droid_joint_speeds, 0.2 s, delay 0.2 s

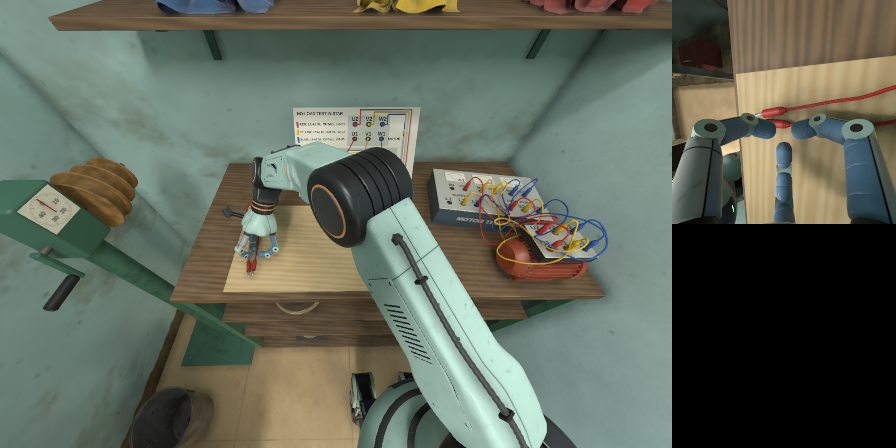R joints -37 47 71 27 68 59, 376 448 939, -43 30 -85, 70 -49 -52, 20, tips 0 -18 132, 15 9 132, -16 9 133. Torso joints 279. Base. Camera 47 209 1521, 60 -1 -80, -1 -100 0

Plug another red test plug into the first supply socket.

[-0.02, -0.01, 0.07, 0.02, -0.07, -0.02, 0.86, 0.000, 0.000, 0.000, 0.000, 0.000, 0.000, 0.000, 0.000, 0.000, 0.000, 0.000, 0.000, 0.00]
